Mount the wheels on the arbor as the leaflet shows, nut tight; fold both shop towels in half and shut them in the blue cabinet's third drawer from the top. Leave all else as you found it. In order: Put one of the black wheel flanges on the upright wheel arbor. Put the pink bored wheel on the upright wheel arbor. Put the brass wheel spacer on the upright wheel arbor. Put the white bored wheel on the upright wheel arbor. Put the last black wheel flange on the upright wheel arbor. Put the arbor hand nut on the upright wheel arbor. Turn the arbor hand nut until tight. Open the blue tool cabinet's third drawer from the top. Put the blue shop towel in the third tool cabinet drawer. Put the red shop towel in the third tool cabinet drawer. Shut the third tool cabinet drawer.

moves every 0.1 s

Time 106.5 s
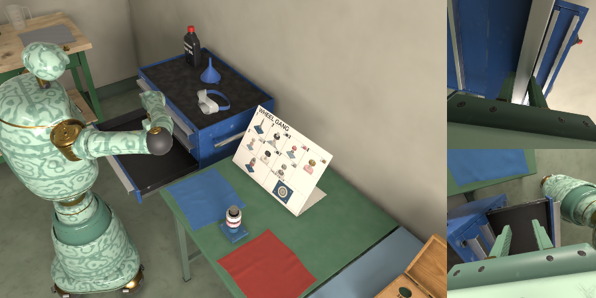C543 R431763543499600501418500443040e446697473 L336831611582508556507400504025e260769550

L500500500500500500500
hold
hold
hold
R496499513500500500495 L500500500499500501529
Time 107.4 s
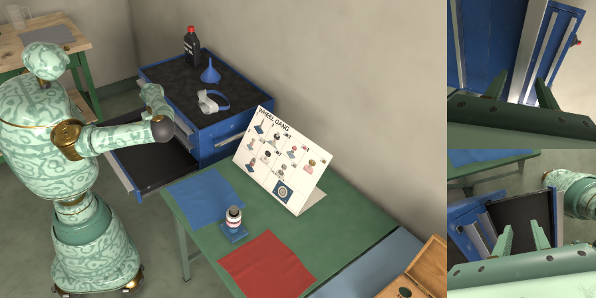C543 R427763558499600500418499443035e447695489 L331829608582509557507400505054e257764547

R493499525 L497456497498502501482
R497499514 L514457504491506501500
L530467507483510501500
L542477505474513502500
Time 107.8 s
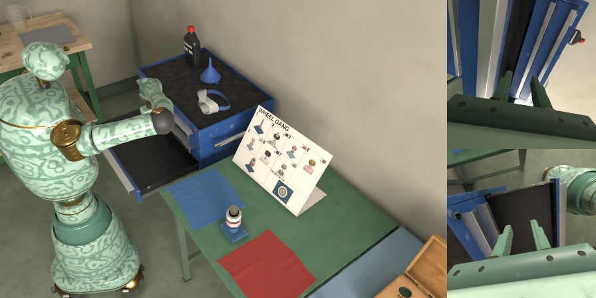C543 R425762564500600500418500442035e446695497 L335814608585516551510402515036e246755549

L549483501468513504500
L551484496466511508500
L550483491466511511500e509521592
L547481488468512515500e529523592
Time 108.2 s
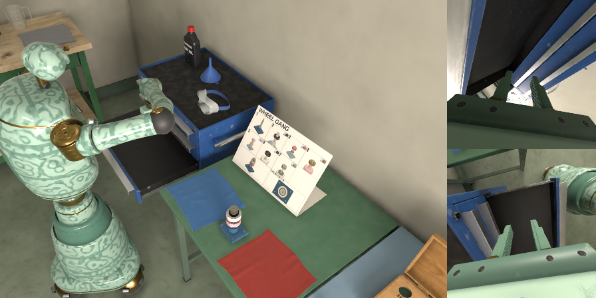C543 R425762565500600500418500442035e446695497 L359805608588544518526424560036e242762585

L544478486472513518500e547523590
L536476489479514521500e559518579
L528474493486515522500e567510569
L524470494490516522500e574499566
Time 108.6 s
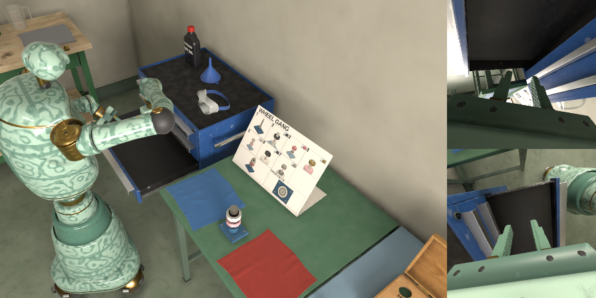C543 R425762565500600500418500442035e446695497 L375794603571569484555459573036e266770619

L521467498495516522500
L520464501499515521500
L520464501502513522500
L520464500505512522500
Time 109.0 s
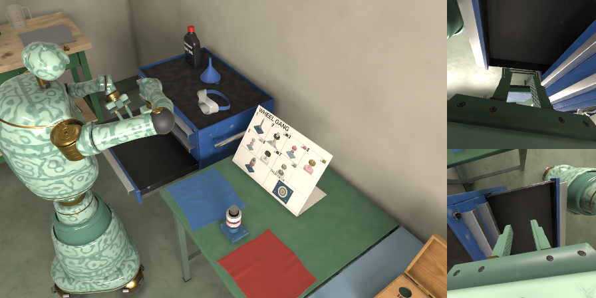C543 R425762565500600500418500442035e446695497 L384780603540587470579484560036e300761642

L521465503511508523500
L521467507517503524500
L518471512519498521500
L512478516517495515500
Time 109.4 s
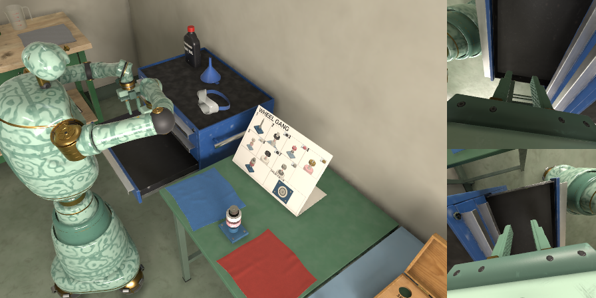C543 R426762564500600500418500442035e446695497 L392767605510598485585499553036e333734650

L506487513511495508500
L502494506505497503500
hold
hold
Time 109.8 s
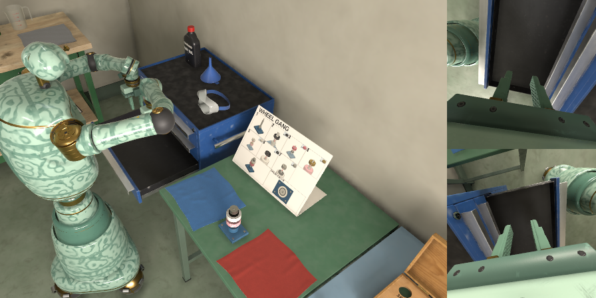C543 R425762564500600500418500442035e446695497 L395762609499600499581501559036e338725650

hold
hold
hold
L499500499
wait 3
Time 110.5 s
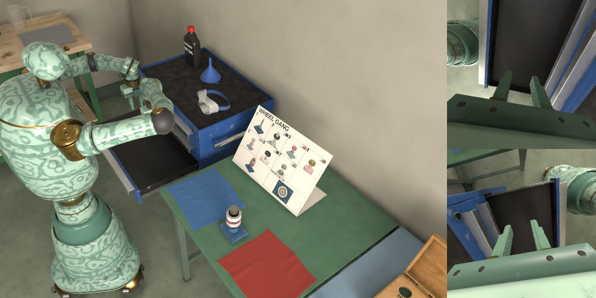C543 R425762564500600500418500442035e446695497 L395762609499600499581501558036e338725650

B500498500
B500492499
R500500499 B501485498
B501477497
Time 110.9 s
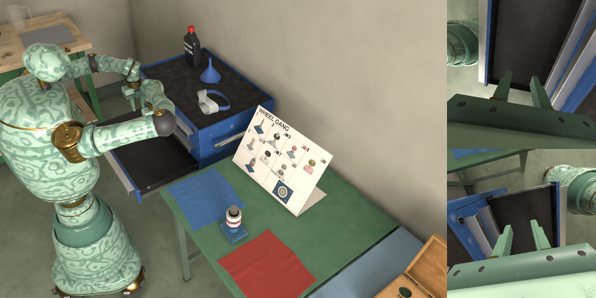C543 R428762560500600500418500442035e448695494 L398762605499600499581501558036e340725647

B501469496
B501462496
B501456495
B502451494
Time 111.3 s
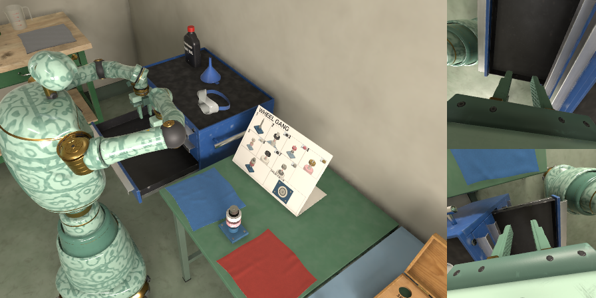C543 R440762544500600500417500444035e457695479 L410762589499600499582501557036e352725633

B502446493
B502442493
B502441493
B502440493
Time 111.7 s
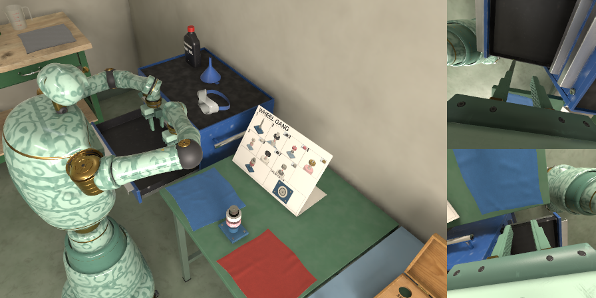C543 R456762521500600500416500446035e471695456 L427762567499600499583501555036e370725613

B502440493
B502442493
B502444493
B502448494
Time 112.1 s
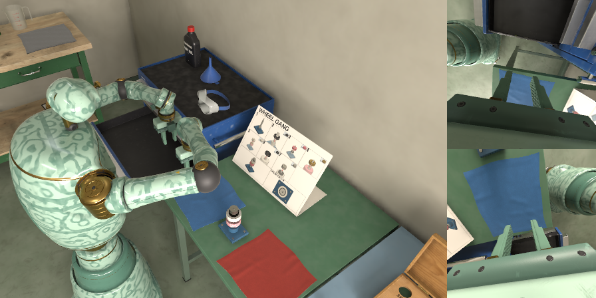C543 R469762501500600500415500447035e486695432 L441762547499600499584501553036e387725591

B502453494
B501458495
B501464496
B501471496
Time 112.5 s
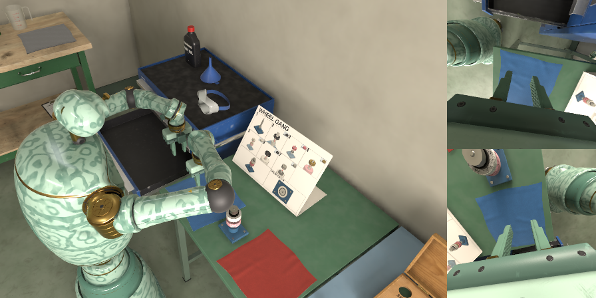C543 R481762481500600500414500449035e495695414 L454762528499600499585501552036e400725575

B501480497
B501488499
hold
hold
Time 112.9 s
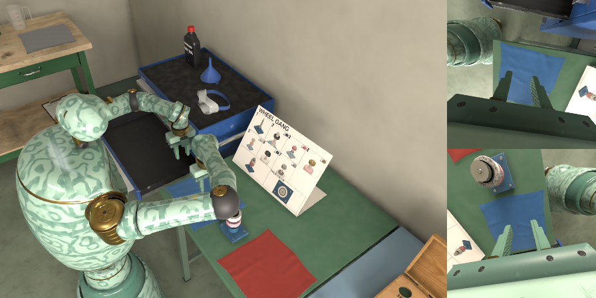C543 R484762478500600500414500449035e499695409 L457762524499600499586501552036e404725570

hold
hold
R501502499 L501501500
R503511501497500498500 L503511501
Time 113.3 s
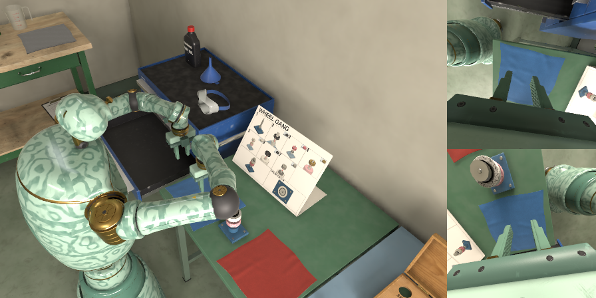C543 R484763478501600500414500449035e499695409 L457763525499600499586501552036e403725570

R507523502494500497500 L506522503
R511533503492501496500 L510533505500501499500
R513540504491501494500 L513539505
R513543504491501494500 L512542505500501499500e496537486
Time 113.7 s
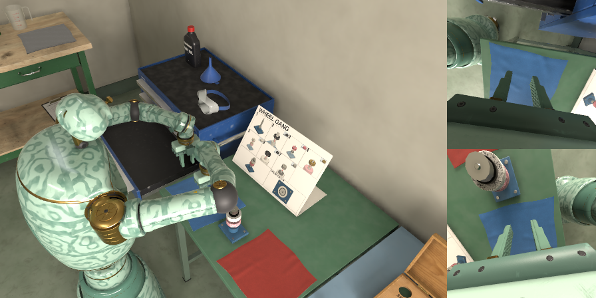C543 R489779479507599486414500450035e498701418 L462779527499600499586501551036e403736566

R512543503491501494500 L511542505501501499500e495536484
R509541502493500495500 L508541504
R506538501496500497500 L505538502
R502534500 L502533501
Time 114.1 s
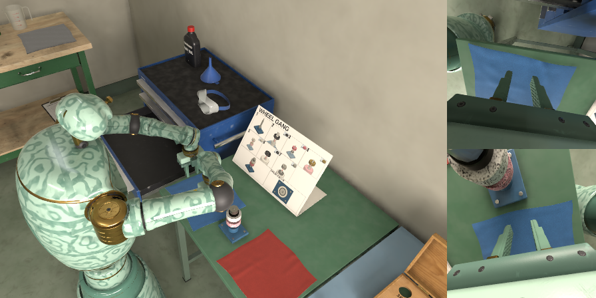C543 R493797480512596477413499450035e496712428 L465797529499600500586501550036e401750560

R500530500 L500529500
R500525500 L500524500
R500518500 L500518499500500499500
R500509500 L500509499
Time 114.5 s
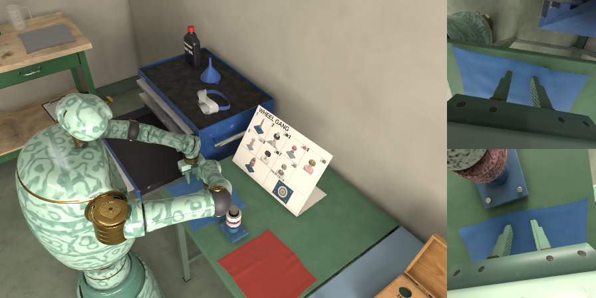C543 R493807480513597477413499450035e495720430 L465806529499600500587500550036e399756556

hold
hold
R500500500 L499500500
R500502499 L498503500
R499505498 L497505500
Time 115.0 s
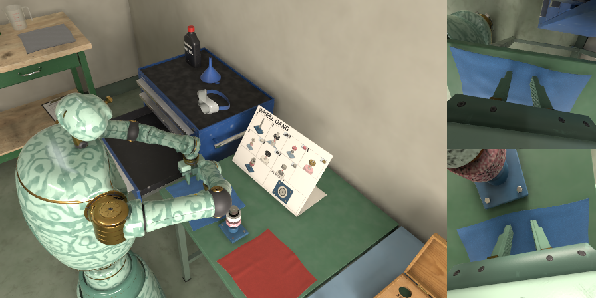C543 R493808480513597477413500450035e495721429 L465807529500600500586500550036e398756556

R499506498 L498505500
L499506500
L498505500
R499504499 L498504500
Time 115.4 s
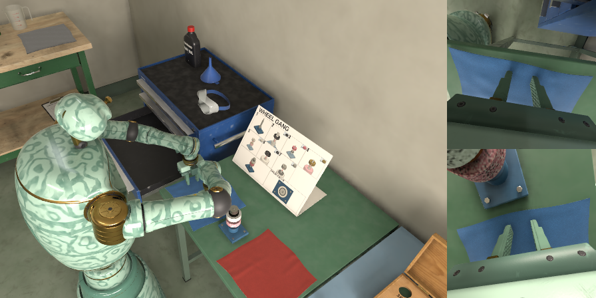C543 R493808480513597478413500450035e494721429 L464807529500600500587499550036e398757556

hold
L499503500
R499503499
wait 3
R499503499499500501500
hold
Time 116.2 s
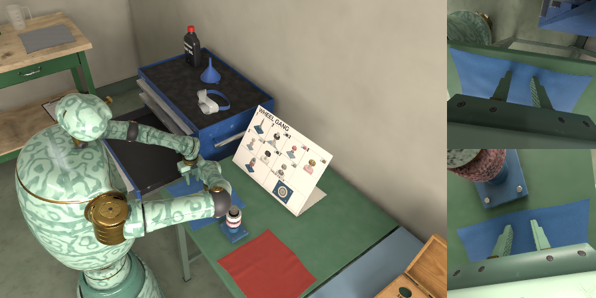C543 R493808480512597477413499450035e494721430 L464807529500600500587500550036e398757556

hold
hold
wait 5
R499503499500500501490 L498503500499500501490
R499503499500500501490 L498503500499500501490
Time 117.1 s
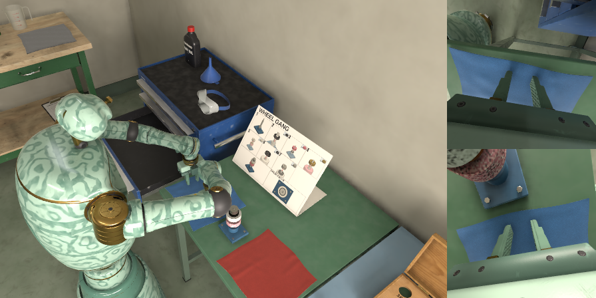C543 R493808480512597477413499450035e494721430 L464807529500600500587500550036e398757556

R499503499500500500490 L499503500500500500490
R499504499500500500490 L499503500500500500490
R499503499499500501490 L498503500500500501490
R499503499499500501490 L499503500500500501492
